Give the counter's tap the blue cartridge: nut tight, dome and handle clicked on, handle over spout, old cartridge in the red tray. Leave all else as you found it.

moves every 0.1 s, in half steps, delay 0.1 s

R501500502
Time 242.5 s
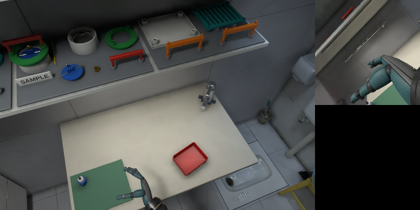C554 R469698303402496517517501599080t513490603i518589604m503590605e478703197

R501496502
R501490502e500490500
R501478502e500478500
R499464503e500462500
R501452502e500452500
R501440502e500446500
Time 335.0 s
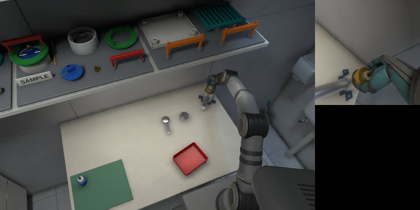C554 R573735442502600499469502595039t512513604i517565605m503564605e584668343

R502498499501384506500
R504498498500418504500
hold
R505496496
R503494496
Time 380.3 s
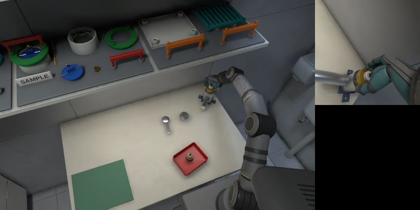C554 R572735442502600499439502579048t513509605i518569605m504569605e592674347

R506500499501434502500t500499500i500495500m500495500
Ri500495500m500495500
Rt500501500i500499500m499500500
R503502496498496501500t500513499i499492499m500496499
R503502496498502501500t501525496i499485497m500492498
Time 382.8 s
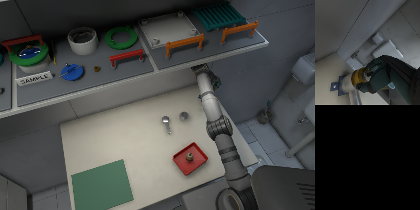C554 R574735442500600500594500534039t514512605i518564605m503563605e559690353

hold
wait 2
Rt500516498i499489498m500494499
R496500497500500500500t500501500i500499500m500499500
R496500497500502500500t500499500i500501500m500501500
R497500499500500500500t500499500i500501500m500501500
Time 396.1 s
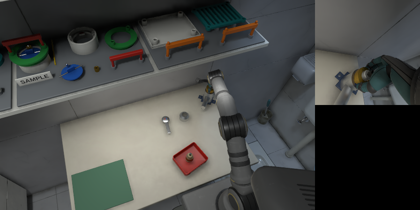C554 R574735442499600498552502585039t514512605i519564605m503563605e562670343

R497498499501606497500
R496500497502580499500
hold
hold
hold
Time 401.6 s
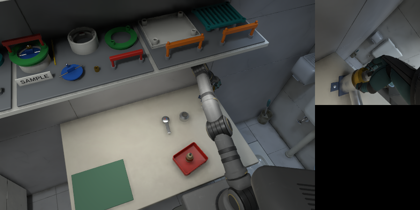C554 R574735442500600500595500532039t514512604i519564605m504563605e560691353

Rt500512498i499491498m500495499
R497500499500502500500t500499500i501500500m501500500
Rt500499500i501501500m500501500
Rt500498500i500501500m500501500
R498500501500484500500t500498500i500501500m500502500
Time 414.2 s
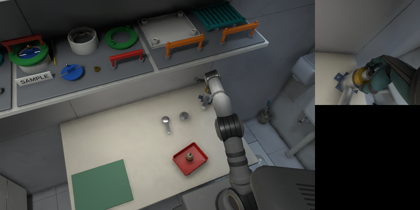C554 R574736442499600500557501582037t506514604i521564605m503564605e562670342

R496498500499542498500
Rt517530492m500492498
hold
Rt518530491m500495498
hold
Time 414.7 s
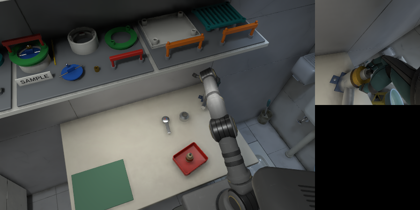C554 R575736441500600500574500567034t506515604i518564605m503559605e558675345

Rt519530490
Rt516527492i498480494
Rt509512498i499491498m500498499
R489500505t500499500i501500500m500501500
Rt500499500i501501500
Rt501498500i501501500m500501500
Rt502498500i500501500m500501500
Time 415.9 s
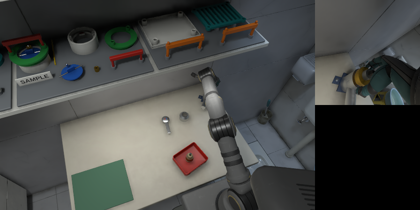C554 R573736442500600500574500567061t510503604i518577606m503575605e557676345

hold
Rm500498500
hold
hold
R500498500
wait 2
R500474500
R499448498
R495426489505504502500
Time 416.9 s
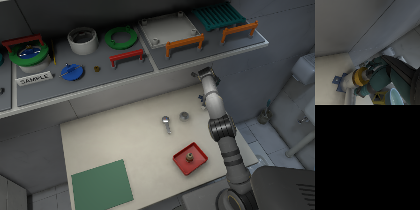C554 R573734442500600500574500567063t512502605i518577606m504577605e558676345

R484420475509508505500t501496500i500503500m500504500
R463432444519516509500
R442452414528522513500
R426484389537528518500
R419512374541534523500
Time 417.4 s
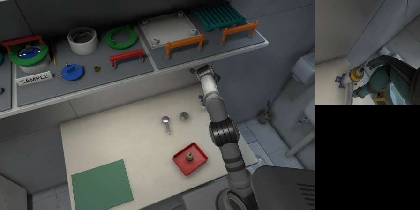C554 R567721434496599511580497560070t513498605i518580606m504581605e555666336

R419544374544536524500
R421568378544538524500
R424590385546538523500e431506400
R430602392546538523500
R435606402544536524500
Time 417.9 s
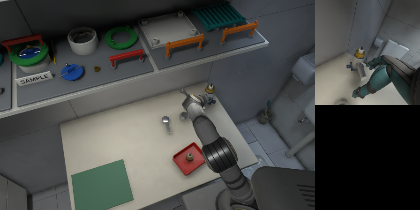C554 R551731412488590542592495538070t513497605i518580606m504581605e545657312

R442600413541532521500
R454582431534526517500e410584421
R469560448526520512500e429578434
R480538467517514508500e451560452
R489522481510508507500e470540470
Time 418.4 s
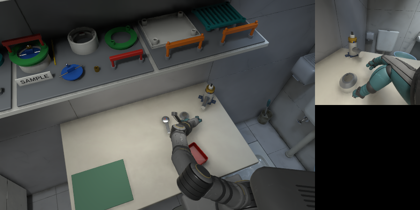C554 R541748398488575565598499519070t513497605i518580606m504581605e527670296

R493514490e483524482
Re490516489
hold
hold
Re496508495
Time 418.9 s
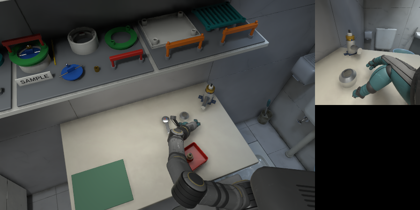C554 R539750396488573567599500517070t513497605i518580606m504581605e523676292

hold
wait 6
R503500501
hold
hold
R498512525
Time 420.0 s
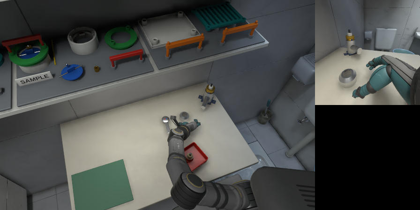C554 R539750396488573567599500517070t513497605i518580606m504581605e522677291

R495524546
R491532561
R492534563t500502500i499498500m500497500
R491530557i499499500m500499500
R492528550500500500500t500511501i499494501m500496500
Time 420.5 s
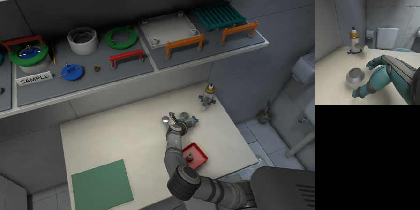C554 R538755404488573567599500517068t513498605i518579606m504579605e520681298

R496518535t500501500i500501500m500499500
R499510521t500508500i500495500m500496500
Rt500497499i500502499m499500500
Rt500502500i501500500m500498500
Rt500510500i500494500m500494500
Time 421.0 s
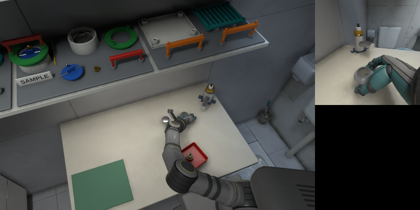C554 R537758410489573567599500517060t513504605i517576606m503577605e519685305

Rt500503500i500496500m500495500
Rt500502499m500495500
Rt500498499i500502499m500499500
Rt500509499i500495500m500497500
Rt501518498i500489499m500494499
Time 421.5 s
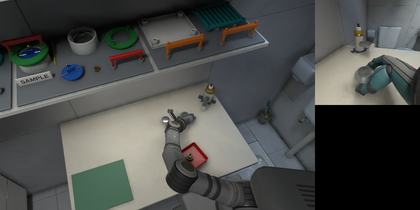C554 R537758410489573567599500517052t513508604i518573605m503571605e519685305

Rt501525496i500484499m500490499
hold
Rt501524495i499483498m500488498
Rt502525495i499484498
hold
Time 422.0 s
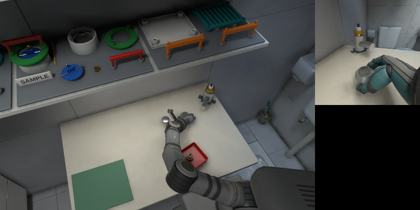C554 R537758410489573567599500517046t513511604i518570605m503570605e519685305

Rm501489498
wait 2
R503476501
R504450505500502500500
R516426515500504500500
R530414526500508500500
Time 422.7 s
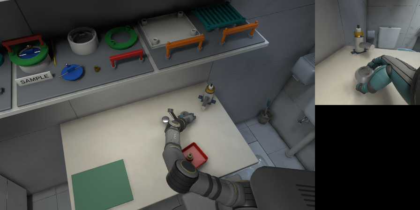C554 R537755410489573567599500517046t513511605i518570605m503570605e520684304

R546408542500512500500
R559404552500514500500
R571400562500518500500
R576400568500518500500e546462556
R579402571500520500500
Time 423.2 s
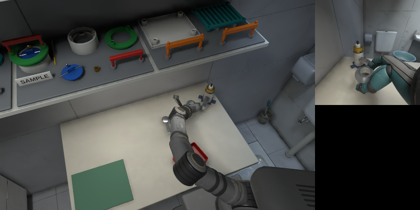C554 R545738417494573568600500509046t513511605i518570605m503570605e526675309

R579410571500518500500
R579424569501516502500
R578438567503514501500
R574462565
R568482561502506499500
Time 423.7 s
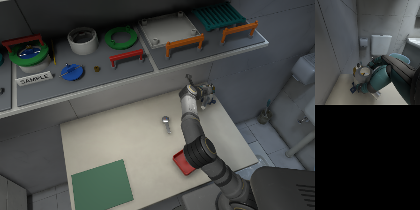C554 R561721431501573568600500497046t513511605i518570605m503570605e534671321

R559498552
R549506543
R536508530
R523506520
R512504512
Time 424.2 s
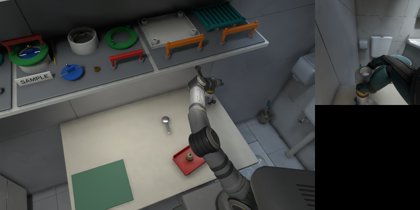C554 R572720440504573568600500495046t513511605i518570605m503570605e539674331

hold
hold
hold
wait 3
R501518502493500499500
R502534504488500499500
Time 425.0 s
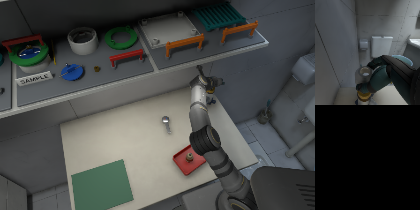C554 R573720442504573568600500495046t513511605i518570605m503570605e540674332

R502544504488500499500
R499546503493500499500
R500546500
R500546500
R503536501
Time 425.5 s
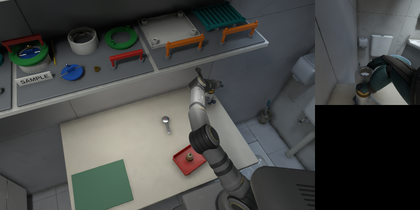C554 R573728442504576564600499495046t513511605i518570605m503570605e540677335

hold
hold
hold
hold
R500512500t502531492i500481497m500488498
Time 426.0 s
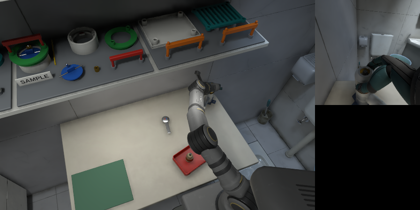C554 R573732442504577564600499495046t513511605i518569605m503570605e539679335

R500522500t504546481i499470492m500482495
R500530500t505551475i499465489m500479494
R503530501t506552473i499464487m501477493
R503528501i501463487
R504530500
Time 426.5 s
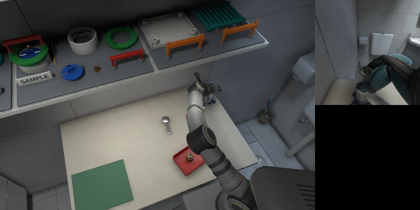C554 R573735442504576564600499495044t515512605i519569605m503569605e538681336

R503528501
R503532501
R503530501
R501528502
hold
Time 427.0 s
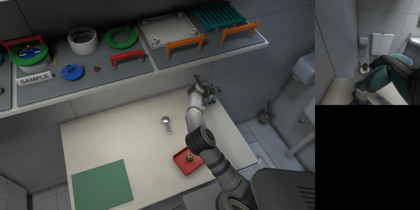C554 R573738442505576565600498496044t519512604i513568605m503568604e538682336

hold
hold
hold
R502512504
R502504504
R502496504
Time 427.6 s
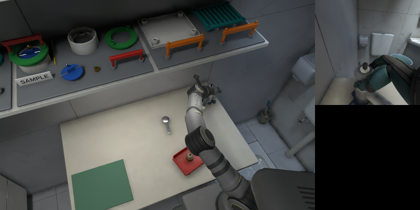C554 R573738442505576565600497495044t520512604i513568605m503568604e537683336

R502492504
R503490501
hold
R503492501
hold
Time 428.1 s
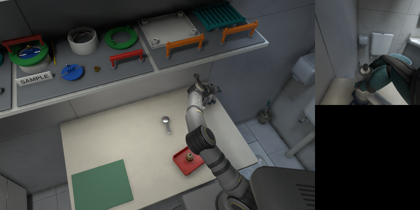C554 R573737442505577564600498495044t518512604i512568605m502568604e538682336

Rt503552472
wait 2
R502496499t501530492i504481497m501489498
R502498499t499500500i500499500m500499500
Rt500499500i499501500m500501500
Rt500499500i499502500m500502500
Ri499502500m500502500
Rt501499499i499502500m500502500
